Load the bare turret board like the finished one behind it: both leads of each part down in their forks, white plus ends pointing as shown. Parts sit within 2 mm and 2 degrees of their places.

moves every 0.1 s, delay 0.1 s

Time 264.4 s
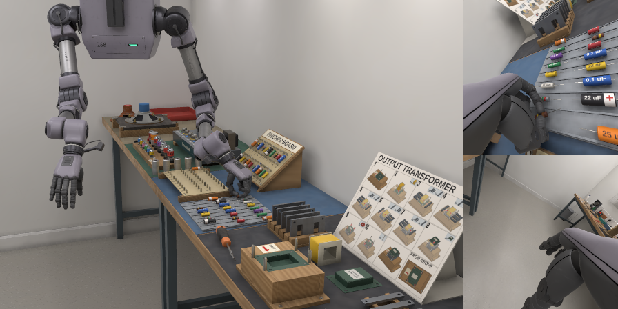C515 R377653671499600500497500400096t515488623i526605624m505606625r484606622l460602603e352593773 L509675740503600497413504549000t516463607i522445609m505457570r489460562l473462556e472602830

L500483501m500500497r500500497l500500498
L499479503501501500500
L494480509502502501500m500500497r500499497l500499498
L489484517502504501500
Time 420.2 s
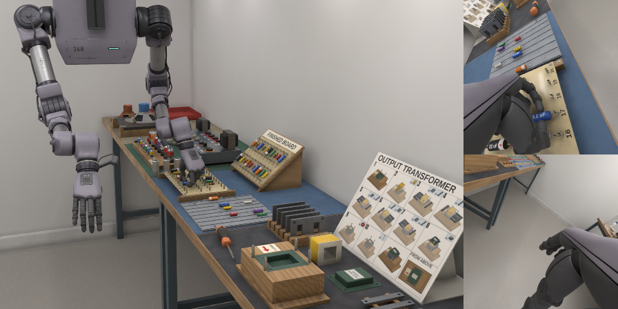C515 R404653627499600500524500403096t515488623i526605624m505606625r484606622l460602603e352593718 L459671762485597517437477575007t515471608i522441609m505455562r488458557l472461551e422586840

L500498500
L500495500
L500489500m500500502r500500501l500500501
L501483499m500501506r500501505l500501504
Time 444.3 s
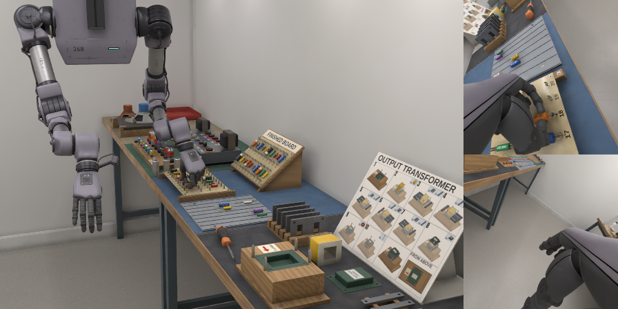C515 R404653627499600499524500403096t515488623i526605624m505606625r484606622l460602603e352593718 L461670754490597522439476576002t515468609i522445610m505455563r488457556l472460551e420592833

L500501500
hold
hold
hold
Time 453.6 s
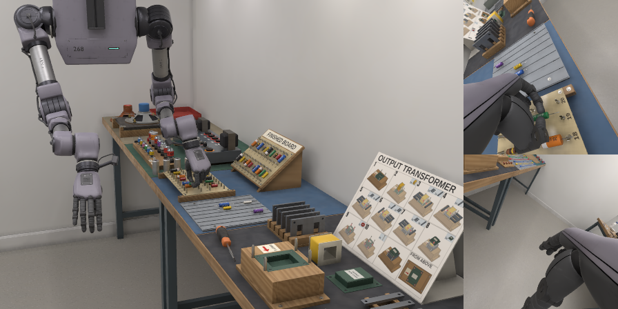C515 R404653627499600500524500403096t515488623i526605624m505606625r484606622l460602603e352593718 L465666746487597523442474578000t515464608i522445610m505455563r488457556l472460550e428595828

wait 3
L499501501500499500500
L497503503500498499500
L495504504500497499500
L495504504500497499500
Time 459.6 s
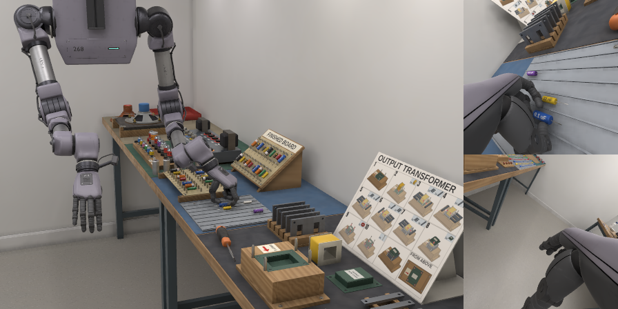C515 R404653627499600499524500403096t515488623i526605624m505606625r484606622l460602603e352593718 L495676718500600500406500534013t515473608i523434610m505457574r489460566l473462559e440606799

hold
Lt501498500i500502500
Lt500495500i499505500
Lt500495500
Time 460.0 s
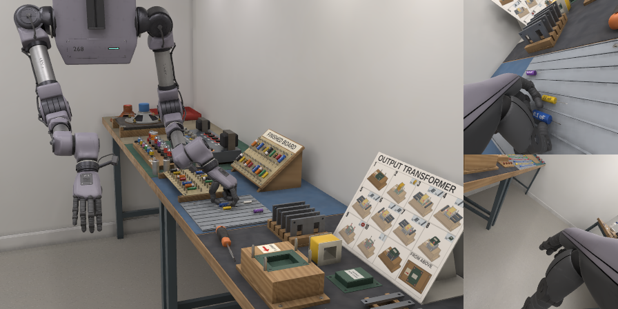C515 R404653627499600499524500403096t515488623i526605624m505606625r484606622l460602603e352593718 L495676718500600500406500534012t515473608i523434610m505457574r489460566l473462559e440606799

Li500505500
Li499505500
Lt500499500i499505500
Lt500498500i499505500
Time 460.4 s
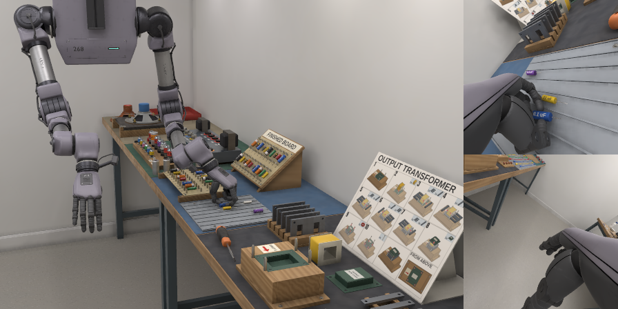C515 R404653627499600499524500403096t515488623i526605624m505606625r484606622l460602603e352593718 L495676718500600500406500534004t515468608i522440610m505457574r489460566l473462559e440606799

Lt500501500i500501499
Lt501498499i500502498m500500499r500500499l500500499
Lt501495498i500504497m500500497r500500497l500500497
Lt501494497i500505497
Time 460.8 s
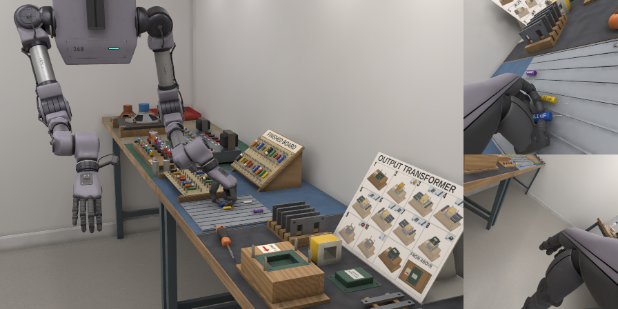C515 R404653627499600499524500403096t515488623i526605624m505606625r484606622l460602603e352593718 L495676718500600500406500534003t515468608i522443609m505457574r489460566l473462559e440606799

L500497500t501493497i500506497m500500497r500500497
L500493500m500500497r500500497l500500498
L500489500t500494498m500500497l500500498
L500485500m500500497r500500497l500500498
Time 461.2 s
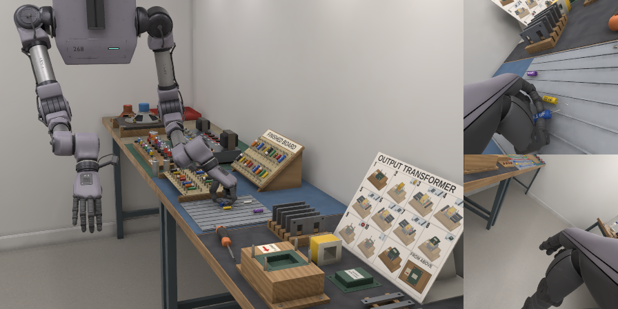C515 R404653627499600499524500403096t515488623i526605624m505606625r484606622l460602603e352593718 L495675718500600500406500534001t516466607i522444609m505457570r489460562l473462556e440606799

L500481502501502501500m500500497r500499497l500499498
L499478505502504501500
L499481511503506501500m500500497r500499498l500499498
L497487516503509502500
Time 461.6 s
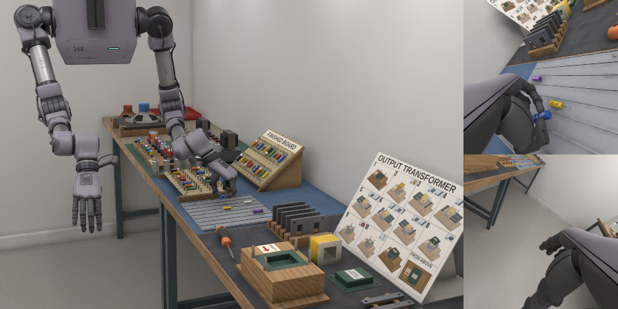C515 R404653627499600500524500403096t515488623i526605624m505606625r484606622l460602603e352593718 L495669718500600500406500535001t515466608i522444609m505457567r488459558l473462554e441605802

L496494520504512503500
L496498521505513504500m500499498r500499499l500499499
L496500523505514504500
L496500525505515505500
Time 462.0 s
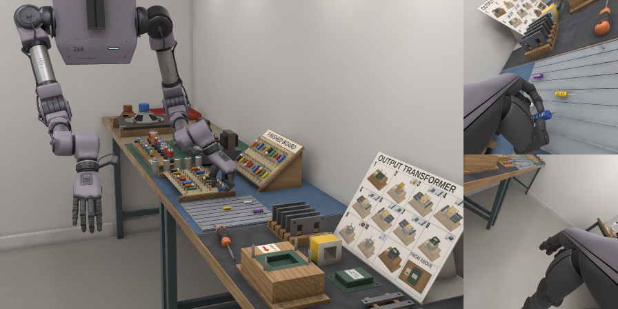C515 R404653627499600500524500403096t515488623i526605624m505606625r484606622l460602603e352593718 L493664726497600507413494550001t515466608i522444609m505456564r488458557l473461552e444602811

L496500527505515505500
L496500526505515506500
L495501524505514506500
L496501521504513505500
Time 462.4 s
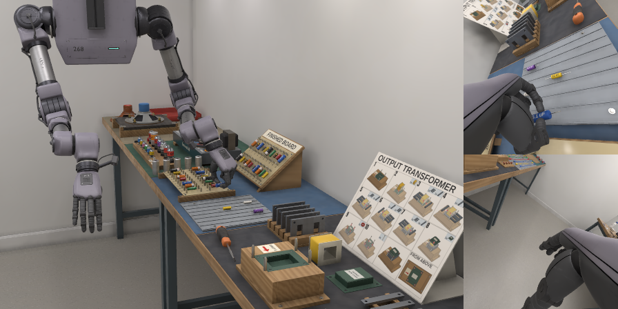C515 R404653627499600500524500403096t515488623i526605624m505606625r484606622l460602603e352593718 L491664737492599515427484566001t515466608i522444609m505456563r488458556l472460552e452596823

L497503518503510504500
L497504516503508504500
L498504512502506503500
L498504508501504502500
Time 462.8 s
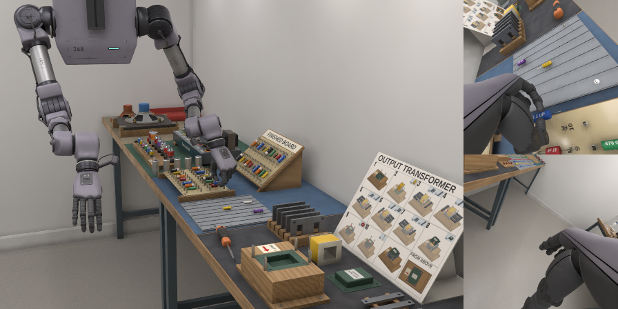C515 R404653627499600500524500403096t515488623i526605624m505606625r484606622l460602603e352593718 L489665745489597521439476576001t515466608i522444609m505456563r488458556l472460552e458590829

L499503505500502501500
hold
hold
hold
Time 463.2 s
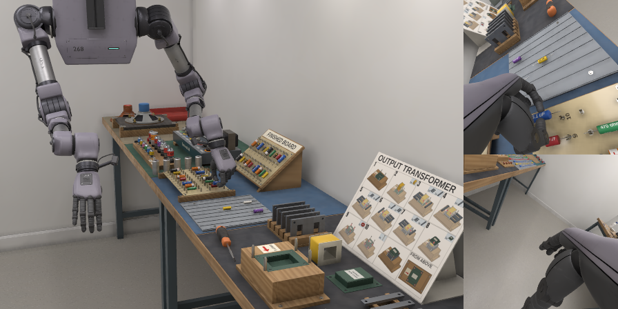C515 R404653627499600500524500403096t515488623i526605624m505606625r484606622l460602603e352593718 L489666748488597522443475578001t515466608i522444609m505456563r488458556l472460552e460588831

L498504503500497499500
L496507506500495498500
L496508506500496498500
L499505502
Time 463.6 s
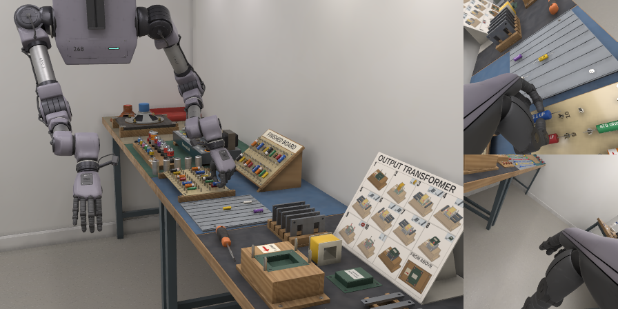C515 R404653627499600500524500403096t515488623i526605624m505606625r484606622l460602603e352593718 L488667749488597522440475576001t515466608i522444609m505456563r488458556l472460552e457589832

L501504500
L500504499
L499505500
L500504500
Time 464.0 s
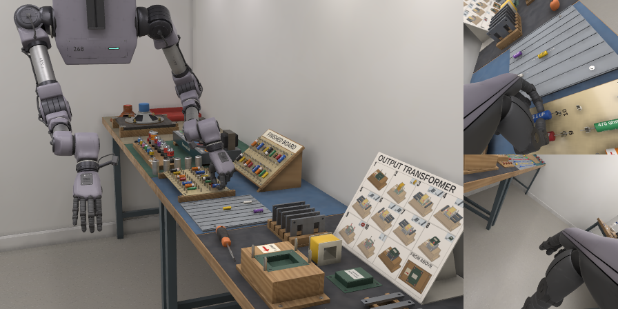C515 R404653627499600499524500403096t515488623i526605624m505606625r484606622l460602603e352593718 L488669749489597522438476575001t515466608i522444609m505456563r488458556l472460552e455590831

L500503500
L500503500
L500502500
hold
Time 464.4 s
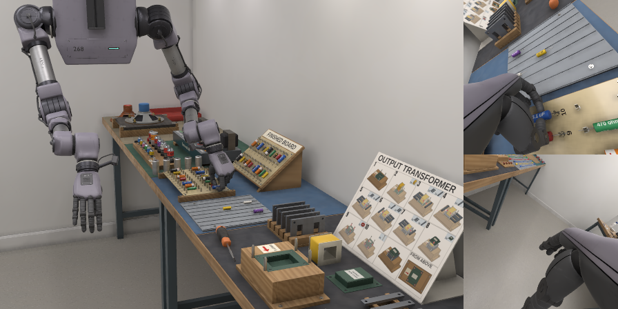C515 R404653627499600499524500403096t515488623i526605624m505606625r484606622l460602603e352593718 L488671749489597522438476575001t515466607i522444609m505456563r488458556l472460552e454590831

hold
Lt501497499i500503499
Lt500501500i500501500
Li500499500
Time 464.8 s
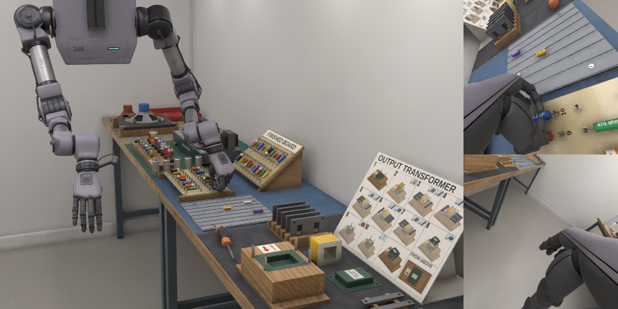C515 R404653627499600499524500403096t515488623i526605624m505606625r484606622l460602603e352593718 L488671749489597522438476575001t515466608i522444609m505456563r488458556l472460552e454590830

Lt500501500
Lt500501500i500498500
Lt500501500
Lt500503500i500497500
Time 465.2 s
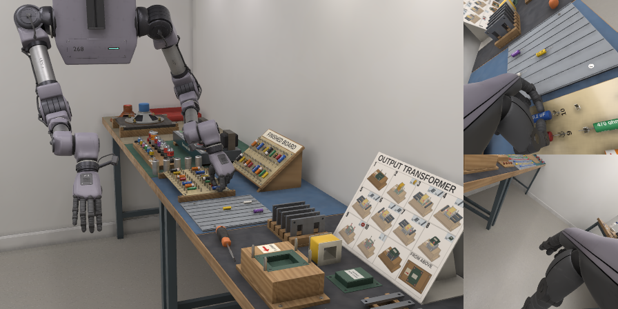C515 R404653627499600499524500403096t515488623i526605624m505606625r484606622l460602603e352593718 L488671749489597522438476575003t515468608i522442609m505456563r488458556l472460552e454590830

Lt500502500
Lt500501500
Lt500499500
L500498500i500499500
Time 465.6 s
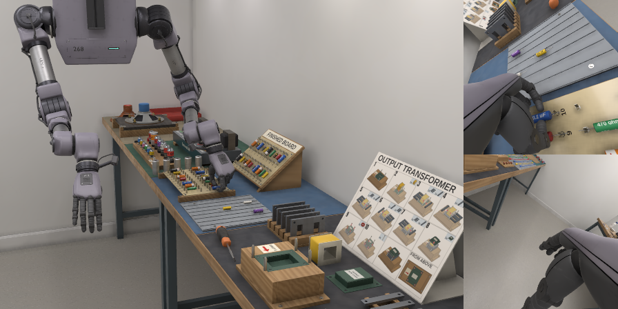C515 R404653627499600499524500403096t515488623i526605624m505606625r484606622l460602603e352593718 L488671749489597522438476575007t515470608i522440609m505456563r488458556l472460552e454590831

L500494500
L500488500i500498500m500501503r500501502l500501502
L500482499m500501506r500501505l500501504
L503482492498501499500r500501505l500501505
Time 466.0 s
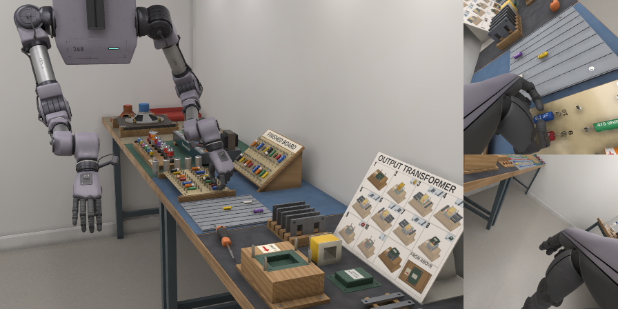C515 R404653627499600500524500403096t515488623i526605624m505606625r484606622l460602603e352593718 L488668750489597522438476575006t515469608i522439609m505456564r488458557l473461553e455589832

L508488480496501498500m500500506r500501506l500501505
L512494468494502498500t501500501m500500506r500501505l500501504
L514498460492503497500
L516499455491503496500
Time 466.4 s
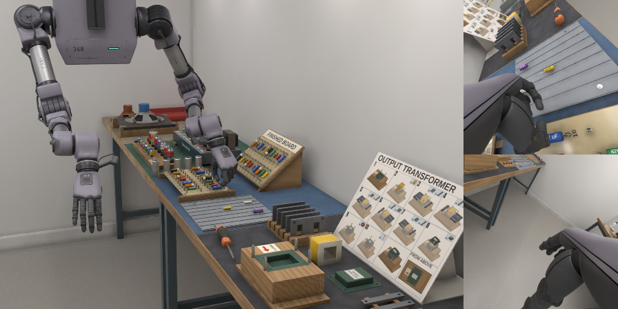C515 R404653627499600499524500403096t515488623i526605624m505606625r484606622l460602603e352593718 L492663740492598516439482578006t515469608i522438609m505457572r489460565l473462559e458590829

L516500454491503496500r500500501
L516501457492503497500
L514503463493502497500
L510506472494502497500
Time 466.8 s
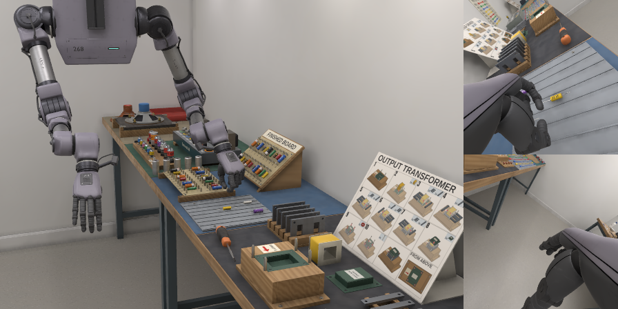C515 R404653627499600499524500403096t515488623i526605624m505606625r484606622l460602603e352593718 L499664722497600505442494581006t516469609i522438609m505457574r489460566l473462559e459597816

L506507481
L503506490
L502503496
hold
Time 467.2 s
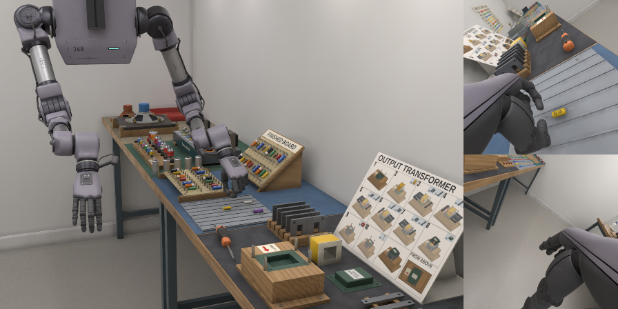C515 R404653627499600499524500403096t515488623i526605624m505606625r484606622l460602603e352593718 L501666714499600501443499582006t516469609i522438609m505457574r489460566l473462559e458600808

hold
hold
L498503498499500500500
L497506495t500497499i500503499m500500499r500500499l500500499
L494509492t500499500i500501501m500500501r500500501l500500501
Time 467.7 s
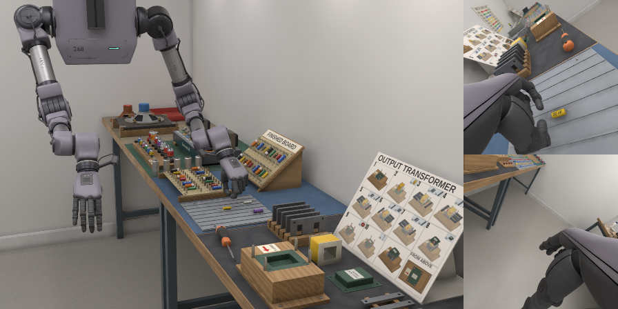C515 R404653627499600500524500403096t515488623i526605624m505606625r484606622l460602603e352593718 L501667714499600500443500582006t516469609i522438609m505457574r489460566l473462559e457600808

L493511490t500499499i500501500r500501500l500500501
L494513491500500499500t500497499i500503499m500500499r500500499l500500499
L496513494t500501500i500501500m500499500r500500499l500501500
L498511497t500501501i500500501m500500501r500500501l500501500
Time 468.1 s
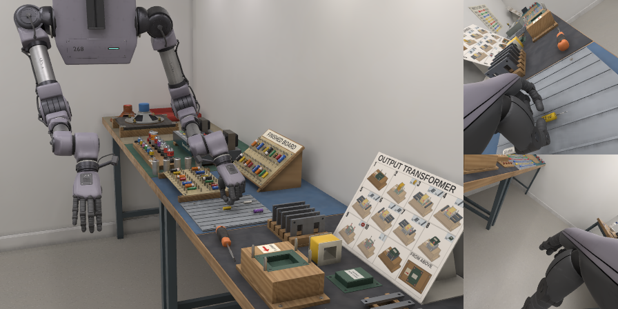C515 R404653627499600499524500403096t515488623i526605624m505606625r484606622l460602603e352593718 L499672710500600500443500582002t516466608i522441609m505457573r489460565l473462559e453603803

L499511499i500498501m500500501r500500501l500500501
L500509500
L500506500
hold
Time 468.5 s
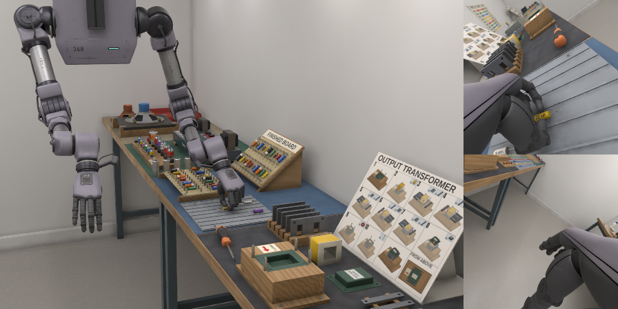C515 R404653627499600499524500403096t515488623i526605624m505606625r484606622l460602603e352593718 L498676710500600500443500582004t516468609i522439610m505456574r489460566l473463560e451604801

L500501500499500500500
hold
hold
L500500500t500498500i500502500
Lt500494500i500505500
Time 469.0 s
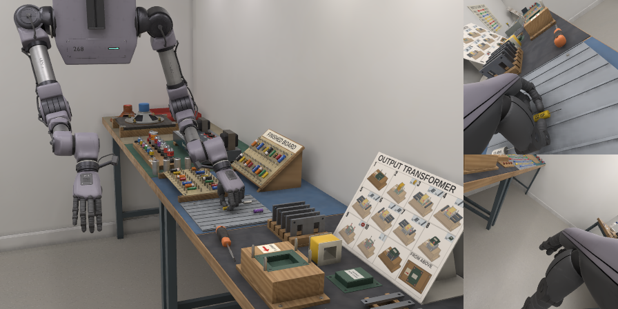C515 R404653627499600499524500403096t515488623i526605624m505606625r484606622l460602603e352593718 L498676710500600499443501582004t516468608i522439610m505456574r489460566l473463560e451604801

hold
Li500505500
Lt500500499i500501499
Lt501498497i500503497m500500498r500500498l500500498
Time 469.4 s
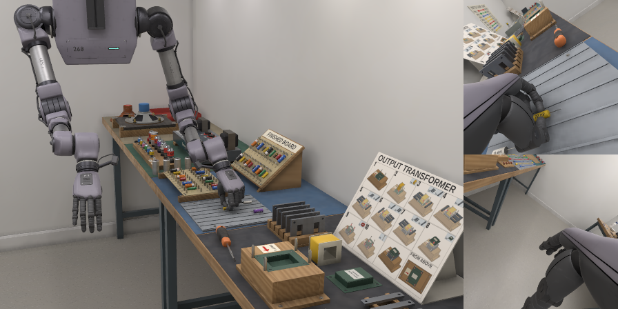C515 R404653627499600499524500403096t515488623i526605624m505606625r484606622l460602603e352593718 L498676710500600499443501582000t515464609i522443610m505456574r489460566l473463560e451604801

Li500503497m500500497r500500497
L500497500t501496498i500504498m500500497r500500497l500500497
L500493500t501495499i500505499m500500497r500500497
L500488500i500505498m500500497r500500497l500500498
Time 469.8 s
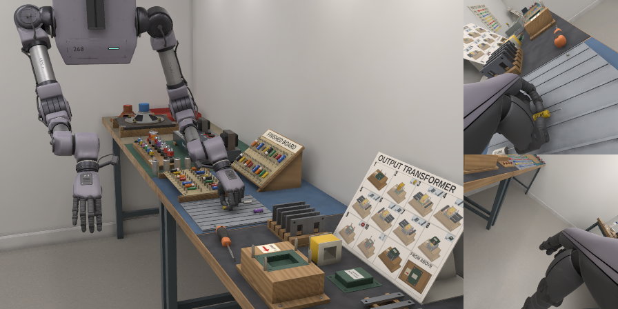C515 R404653627499600499524500403096t515488623i526605624m505606625r484606622l460602603e352593718 L498675710500600499443501582000t516464607i522443609m505456571r489460563l473463557e451604801

L500485500t501494498i500506497m500500497r500500497l500500498
L498481502501500500500t501493497i500507496m500500497r500500497l500500498
L495478505501500501500m500500497r500499497l500500498
L489482511503500502500
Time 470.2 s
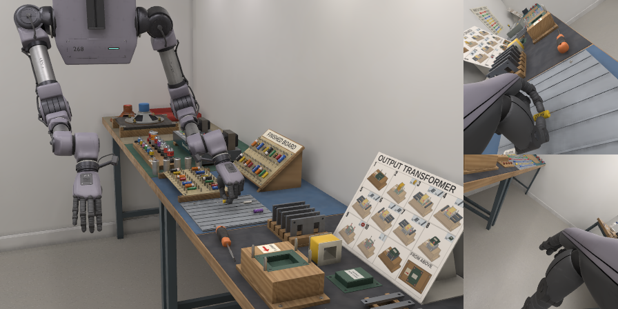C515 R404653627499600500524500403096t515488623i526605624m505606625r484606622l460602603e352593718 L498669710500600500443500582000t516464608i522444610m505456568r489460559l473463555e452603803

L482488518504500502500m500500497r500499498l500499498
L475494524505501503500
L471498529506501504500
L468500532507500504500m500499498r500499499l500499499
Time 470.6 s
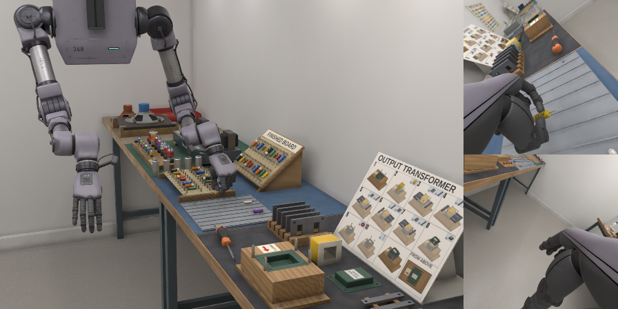C515 R404653627499600500524500403096t515488623i526605624m505606625r484606622l460602603e352593718 L489664718497600505444494583000t515464608i522444610m505456564r488459557l473462553e450601810

L467501533507500504500
L468501531507500504500
L471501529507500504500r500499499l500499499
L476502524506500503500
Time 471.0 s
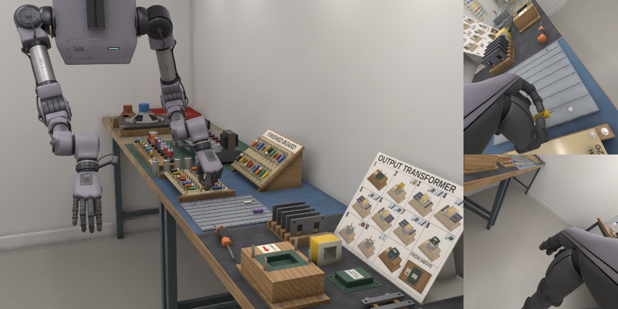C515 R404653627499600500524500403096t515488623i526605624m505606625r484606622l460602603e352593718 L476664732492599515444483581000t515464608i522444610m505455563r488458556l472461552e441599819

L481504519504500503500
L487505513503501502500
L491506508
L496504504501500501500
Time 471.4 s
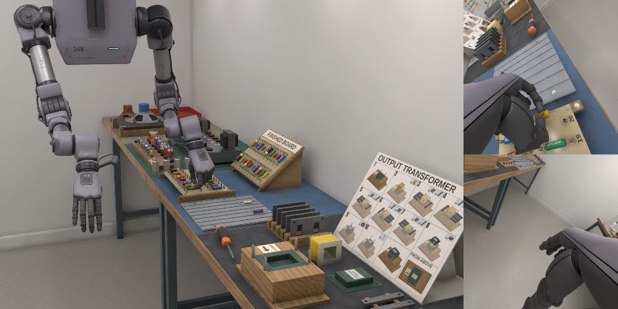C515 R404653627499600500524500403096t515488623i526605624m505606625r484606622l460602603e352593718 L469665739488597520446477581000t515464608i522444610m505455563r488457555l472460551e433598824

hold
hold
hold
L498503503
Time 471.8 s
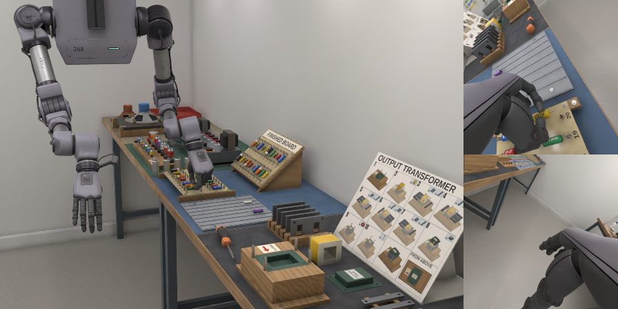C515 R404653627499600499524500403096t515488623i526605624m505606625r484606622l460602603e352593718 L468666740488597520446476580000t515464608i522444610m505455563r488457555l472460551e432598824

L497506507501501499500
L498506507
L500504502
L501504500
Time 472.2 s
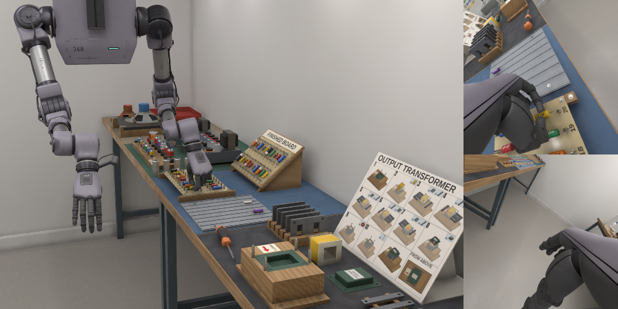C515 R404653627499600500524500403096t515488623i526605624m505606625r484606622l460602603e352593718 L467668742488597522446476581000t515464608i522444610m505455563r488457555l472460551e431597825

L500505499
L499505500
L500505500
L500504500
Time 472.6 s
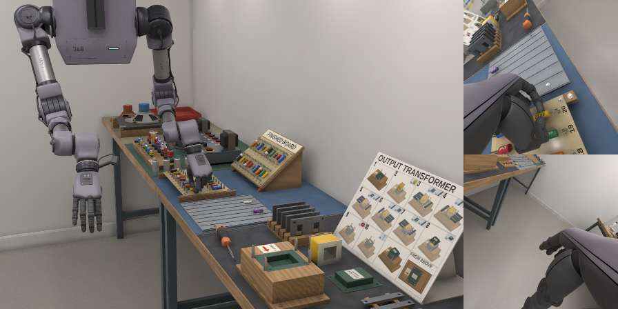C515 R404653627499600499524500403096t515488623i526605624m505606625r484606622l460602603e352593718 L467670742489597521446476581000t515464608i522444610m505455563r488457555l472460551e431597825

L500503500
L500502500
hold
hold
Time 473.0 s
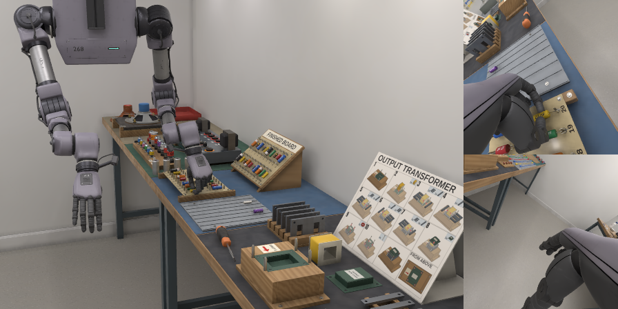C515 R404653627499600499524500403096t515488623i526605624m505606625r484606622l460602603e352593718 L467671742489597521446476581000t515464608i522444610m505455563r488457555l472460551e431598824

Lt501495498i500505497
Lt500498499i500502499
Lt500501500i500499500
hold
Lt500501500i500499500
